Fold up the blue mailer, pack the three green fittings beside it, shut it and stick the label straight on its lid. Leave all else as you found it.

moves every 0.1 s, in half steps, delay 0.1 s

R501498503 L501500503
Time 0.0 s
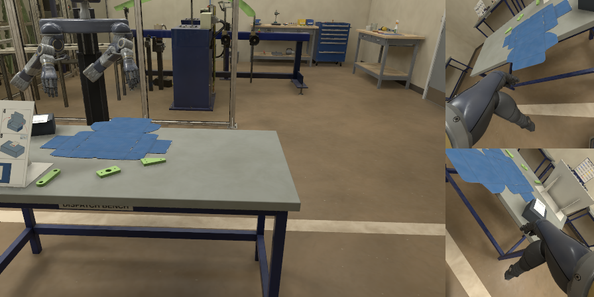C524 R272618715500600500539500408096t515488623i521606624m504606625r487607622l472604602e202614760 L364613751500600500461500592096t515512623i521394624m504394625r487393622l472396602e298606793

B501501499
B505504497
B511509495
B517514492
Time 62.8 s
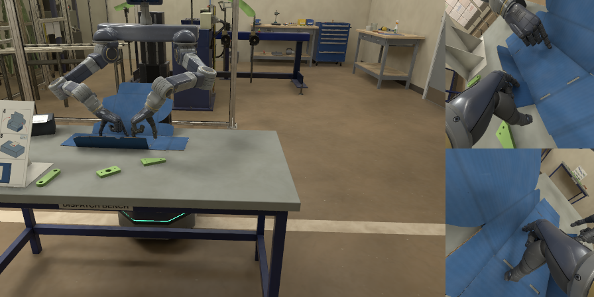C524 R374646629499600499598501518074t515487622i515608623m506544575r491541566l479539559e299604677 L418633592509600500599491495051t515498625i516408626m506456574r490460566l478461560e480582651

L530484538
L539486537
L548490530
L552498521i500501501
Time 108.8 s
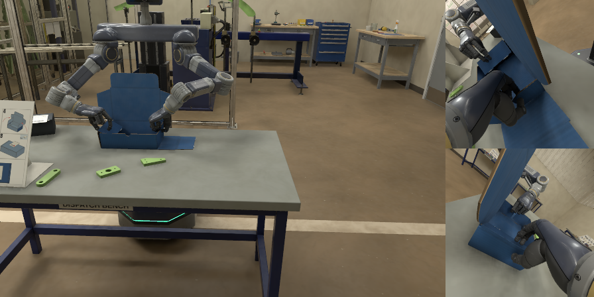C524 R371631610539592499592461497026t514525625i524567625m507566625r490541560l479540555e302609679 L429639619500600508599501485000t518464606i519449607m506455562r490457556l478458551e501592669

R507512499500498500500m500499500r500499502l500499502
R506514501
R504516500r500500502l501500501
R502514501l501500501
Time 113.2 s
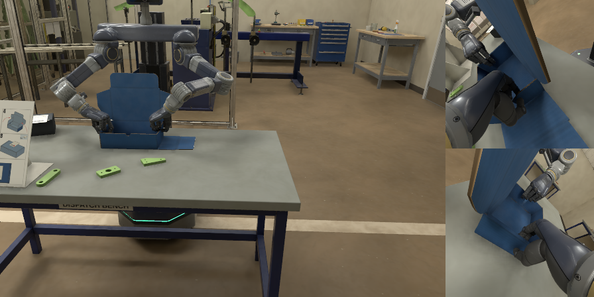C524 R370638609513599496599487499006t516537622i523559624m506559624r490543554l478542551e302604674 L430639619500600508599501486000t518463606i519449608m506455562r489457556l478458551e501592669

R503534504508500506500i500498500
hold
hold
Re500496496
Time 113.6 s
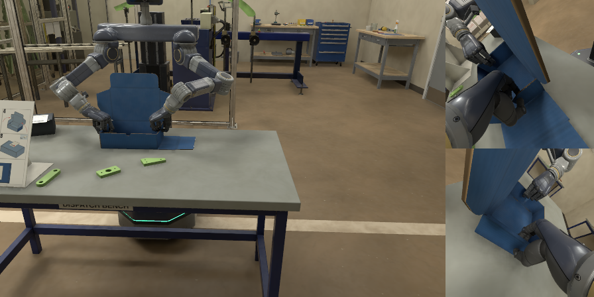C524 R370638609510599496600490499006t516537622i523558624m506558623r490543554l478542551e302602673 L430639619500600508599501486000t518463606i519449608m506455562r489457556l478458551e501592669

Re489476492
Re482458488
Re481446485
Re486446484
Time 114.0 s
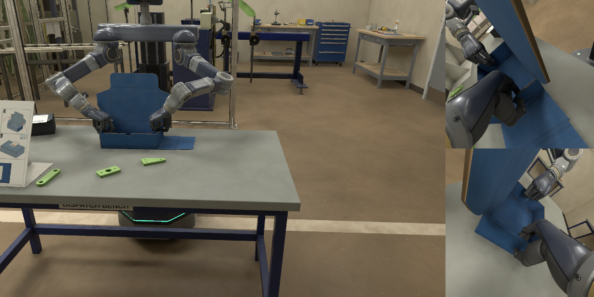C524 R370638609509599496600491499006t516536622i523557624m506557623r490543554l478542551e299596671 L430639619500600508599501486000t518463606i519449608m506455562r489457556l478458551e501592669

R500534504508500502500e491446484
Re496448482
Re500448482
Re505448482
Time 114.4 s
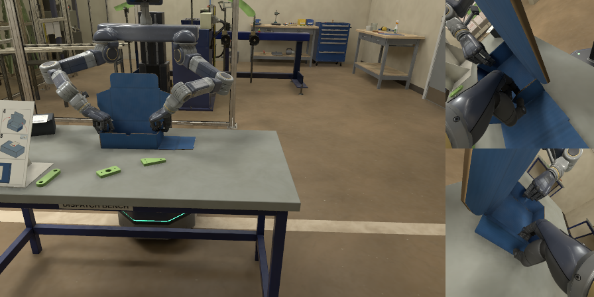C524 R371638609509599496600491499006t516536622i523557624m506557623r490543554l478542551e295582669 L430639619500600508599501486000t518463606i519449608m506455562r489457556l478458551e501592669

Re512466482
hold
hold
hold
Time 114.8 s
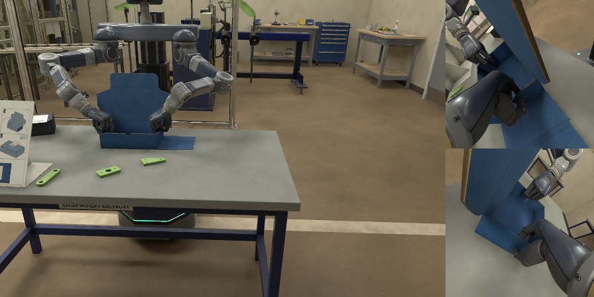C524 R371638609509599496600491499006t516536622i523557624m506557623r490543554l478542551e295572666 L430639620500600508599501486000t518463606i519449608m506455562r489457556l478458551e501591669

R501502498500500500500
hold
R503502499i500497499m499497499
hold
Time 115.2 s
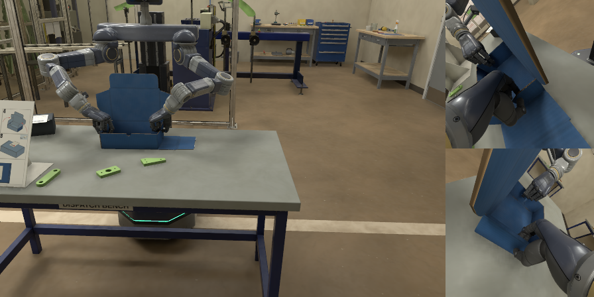C524 R371638608509599495600490500006t516537622i523558624m506558623r490543555l478542551e294573667 L430640619500600508599501485000t518463606i519449608m506455562r489457556l478458551e501592669

hold
R501498503500500500500i499497499m500496499
hold
Rt501507499
hold
Lt499488493
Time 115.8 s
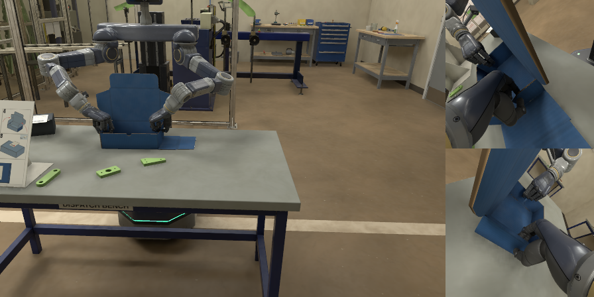C524 R371638608509599496600491499006t516537623i523558624m506558624r490543556l478542551e294572667 L430640619500600508599501485000t518463606i519449608m506455562r489457556l478458551e501592669

Rt500503499i500498500m500498499 Lt499494497i501506496
Rt500499499i500500499m500500499 L499498502t500501500i500500501
R498510504502500501500t500498500i500501500m500501500 L499496502t500502500i500498500
R497524510508500502500t500497500i500503500m500503500 Lt500503500i499497500
R496528512508500502500t500496500i500504500m500504500 L499496502t500504500i499496500
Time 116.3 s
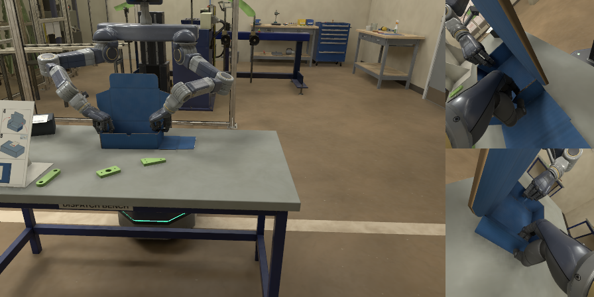C524 R371638608509599496600491499009t516535623i523559624m506559624r490543555l478542551e294572667 L430639619500600508599501485000t518465606i519448608m506455562r489457556l478458551e501591669

Rt500491500i500508500m500509500r500499502l501499502 Lt500508501i499489500m500501503r500501502l500501502
R495524509t500491501i500508501m500508501r500497508l500499503 L498498499t499514501i498482500m500501504r500502504
R495522509l501498506 Lt498518505i498479499m500500506r500502507l501502505
R494512508508498493500r500498512 L499496502t498512502m500500506l501501503
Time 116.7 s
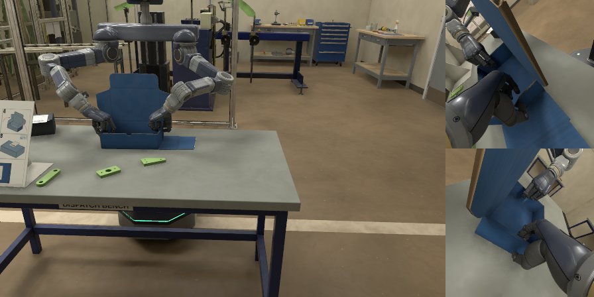C524 R371638608509600497600491499026t515527623i523568625m506568625r490541556l478540553e295573666 L430639619500600508599501485018t517477607i517433608m506456566r490459559l478459553e501591669

R494498508513498480500i500501500r500499512l501500503 L500496500t499504499m500500506l501502505
R504470509514496487500t500499500m500501500l501500502e504504497 L500484500t500499497m500500505r500500502
R522436509509492509500r499501508e519448474 L499464502r500500502
R551434511506484531500r500501502l500500502e551416446 L503450504m500500502l500500502
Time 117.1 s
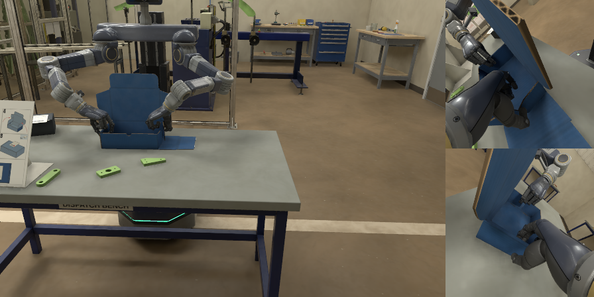C524 R371633609517599504599483500030t515525624i523569625m506570625r490540569l479539558e294576668 L429636619500600508599501485030t516484607i516422607m506456573r490459564l478461558e501591669

R577466518509476543500r500500499l500500502e594422425 L507450504499500502500r500500501
R592506515508478540500e614452427 L533460497497496505500
R595538509505484530500r500500498e611496441 L574472489496490512500
R578572507503490515500t500503500r500500498e586528462 L603482485494486515500l501500500
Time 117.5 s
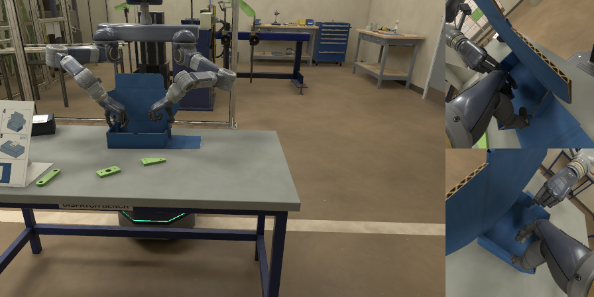C524 R386628612488599509598511514036t516518624i523569625m506570625r490540569l479539560e311560654 L434626619497600506599503487030t516484607i516422607m506456574r490459565l478461560e504587669

R557612508503496504500t498513500r500500498e562560476 L614490481492484519500
R531632505t496531500i500501500r500500498 L605510481494486515500
R496500491501500494500t495527500i500514500m500513500 L457506500504506493500e486492475
Rt493531499
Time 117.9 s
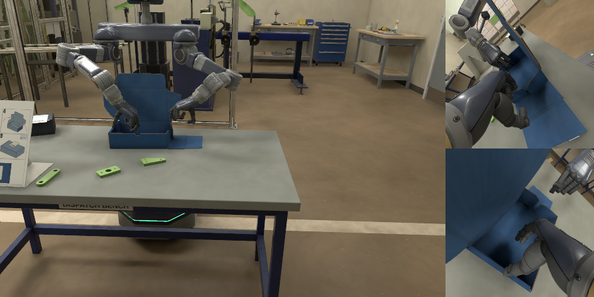C524 R394631612476597508596522517061t519494624i523570625m506570625r490540567l479539560e324559649 L455626616486599501599514497030t516484607i516422607m506456574r490459566l479461560e511590681

Rt495523497
hold
hold
R499512502t498511499
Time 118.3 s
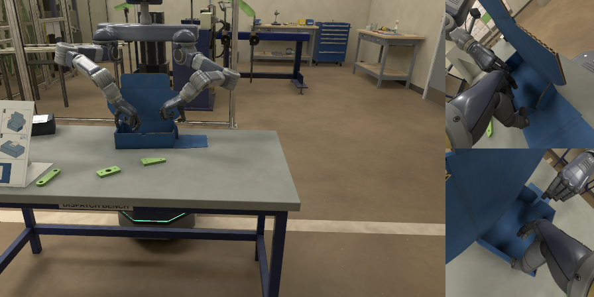C524 R394629611478597508596521516054t514514623i523583625m506583625r490540566l479539560e324557649 L444625617492600504599509492030t516484607i516422607m506456574r490459566l479461560e509588676

R497510501t498510499
R496508503t498510500
Rt498509500
R498506504t499508500
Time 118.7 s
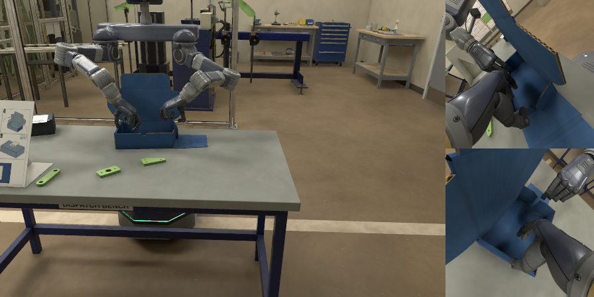C524 R394629611479597508597520517053t514515624i523583625m506583625r490540566l479539560e323557649 L444625617491600504599509492030t516484607i516422607m506456574r490459566l479461560e509588676

R498504504t499507500
R496502503t500506500
Rt500505500
R496500503t501504500i500496500m500496500 L505498503500498500500
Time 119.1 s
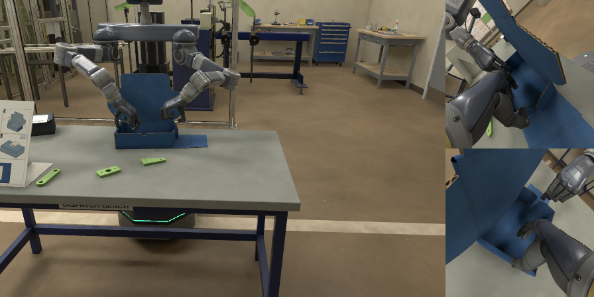C524 R393628611479597508597519517052t514516624i523583625m506583625r490540566l479539560e323558649 L444625617491600504599509492030t516484607i516422607m506456574r490459566l479461560e509588676

R498488504t501500500i500488500m500488500 L537496506499494502500
R503476504t501499500i500488500m500488500 L574494510497488505500
R520482504500496496500t501504500i501500500m500501500 L590492514496484507500e529510556
R543494505498492495500t501511499i500501500m500501500r500500498l500500498 L592494515498486508500e526504553
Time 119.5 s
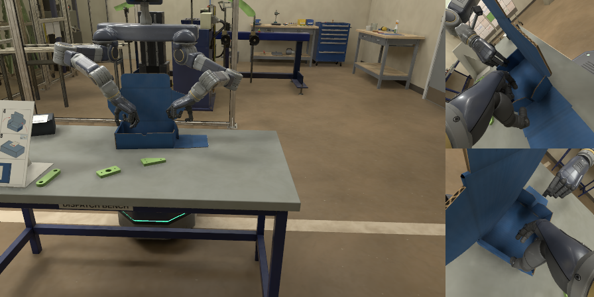C524 R394625611480598508597518517041t514516624i523572625m506572625r490540566l479539560e322557650 L455624618489599502599511498030t516484607i516422607m506456574r490459566l479461560e512589682

R556504505497490494500t500504500i500497500m500497500r500500499l500499500 L585504511498488508500e520504544
R556508505498488492500t500503500i500495500m500495500r500500501 L574518510497488505500
R547526505499490493500t500499500i501500500m501500500r500500501l500500501 L557538508499492502500
R536546505500494496500t500506499i500499499m500499499r500501500l500501499e536528492 L545556506499496502500
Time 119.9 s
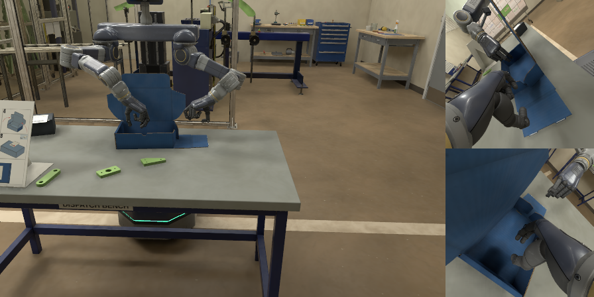C524 R406627612485599506596513525033t515523624i524571625m506571625r490540566l479539560e330559647 L473627620483599499598517507030t516484607i516422607m506456574r490459566l479461560e517591693

R522570505t500501500i500499500m500498500l500501500 L531574505
R512584502498498499500t500502500i499497500r500500499 L524578506
R505572503t501506499i499495500m500496499r500500497l501500498 L512550504
R501546503t500498500i500499500m500500501r500500501l501499500 L504516502
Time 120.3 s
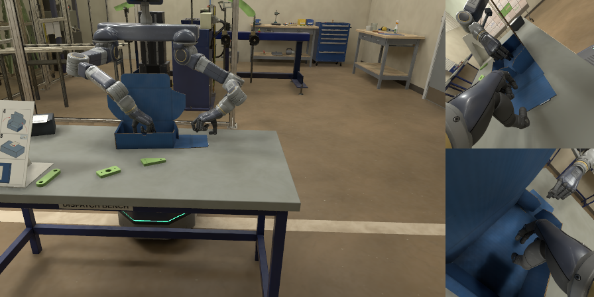C524 R411643613486599506595512527029t515526624i523570625m506570625r490540565l478540559e336568646 L480642621482598499598518508030t516484607i516422607m506456574r490459566l479461560e515597696

R499526502t500497501m500501501
R493528501i501504501m500505502r500500502e506508501
R491528500i501506502m500507503
Rm500508504
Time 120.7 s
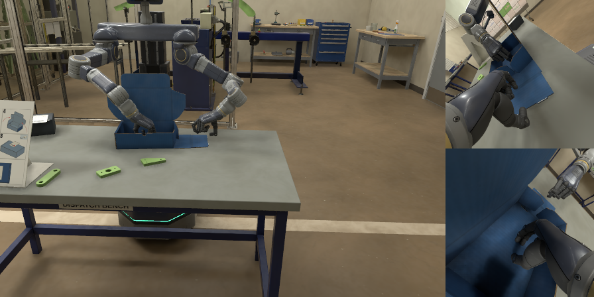C524 R413645613488599505596510527025t515524625i523565623m506564623r490540566l479539559e337571646 L480642621483598498598517508030t516484607i516422607m506456574r490459566l479461560e514598696

Ri501508503m500510504
Ri501509503m500511505
Ri501510503m500512505 L498498499
Ri501512503m500513505
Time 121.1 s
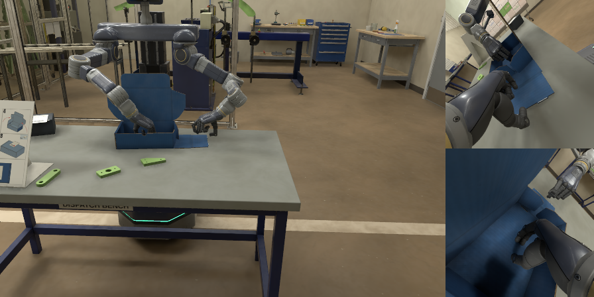C524 R413645613488599506596510527026t515524625i523565624m506565623r490540566l479539559e337571646 L480642621483598499598517508030t516484607i516422607m506456574r490459566l479461560e514598696

Ri501512503m500514505 L497498496
Ri501513503m500515505 L496498495
Ri501513503m500515505
Ri501514503m500516506 L499500497
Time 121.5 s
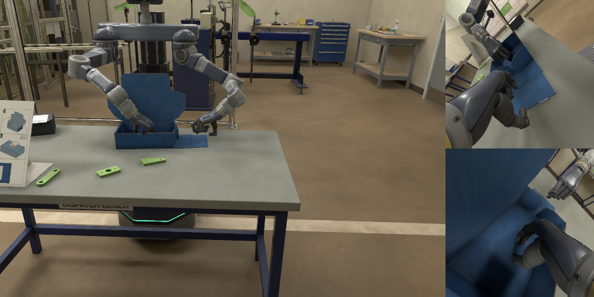C524 R412644613489599505596510527028t515524625i523566625m506566624r490540566l479539559e337571646 L479642621483598499598517508030t516484607i516422607m506456574r490459566l479461560e514598695

Ri501514502m500516505 Le504492500
Ri501515502m500516505
Rm500517505 L500508500
Ri502515502 L501534503500498500500
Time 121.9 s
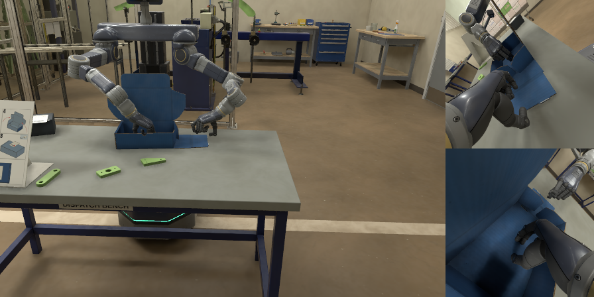C524 R412644613489599505596510527029t515524625i523568625m506568624r490540566l479539559e337571646 L479642620483599498598517508030t516484607i516422607m506456574r490459566l479461560e515597695

Ri502515502m499518505 L499548502
Ri502516502 L495532502
L489510499
Rm499519506 L488504498
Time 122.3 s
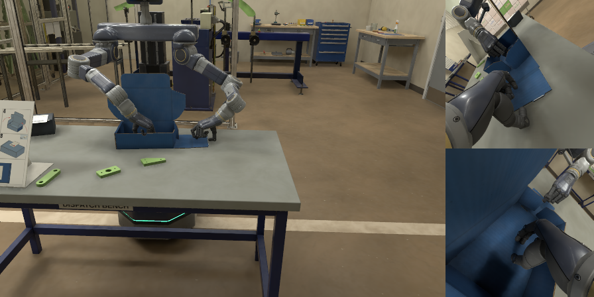C524 R412644613489599505596510527029t515524625i523568625m506568624r490540566l479539559e337571646 L478649621483599498598517509030t516484607i516422607m506456574r490459566l479461560e513600696

Ri502516502 L486504497
L486504497
Ri502517502m499519506 L485504499t500499500
Rm499520506
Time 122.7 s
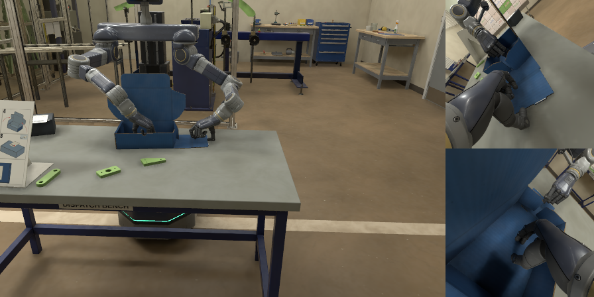C524 R412644613488599505596510527030t515524625i523568625m506568624r490540566l479539559e337571646 L477649621484599498598516510031t516485607i516422607m506456574r490459566l479461560e513601696

L488502498t500497499
Ri502518501m499521506 L488496498t500496499
L488488498
L487480500t500495498
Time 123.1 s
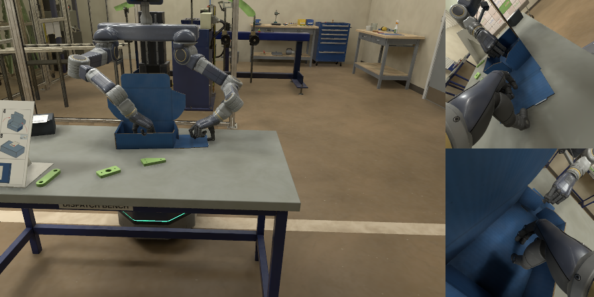C524 R412644613488599505596510527030t515524625i523569625m506568625r490540566l479539559e336571646 L477648621484599498598516510032t516486608i516422607m506456574r490459566l479461560e513601696

Ri502517501m499522506 L485476499t500494497e505488498
L480474499
Ri503516501m499523505 L476474499t500493496
L470472497t499493496
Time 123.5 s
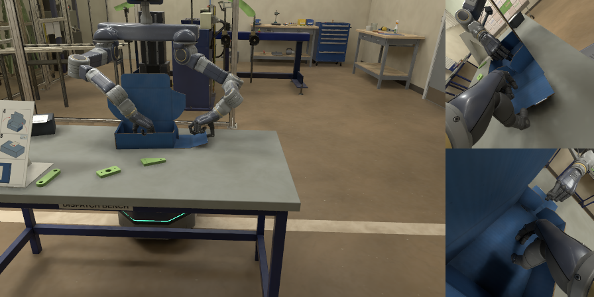C524 R412644613488599505596510527031t515524625i524571625m506568625r490540566l479539559e336571646 L476643620484599498598516510032t517486608i516422607m506456574r490459566l479461560e514599696

L463470496
Ri502515501m499523505 L456472497t499494497
Rm499523505 L447476497t499494497
Ri502514501m499523505 L441482496t499496498e496498486
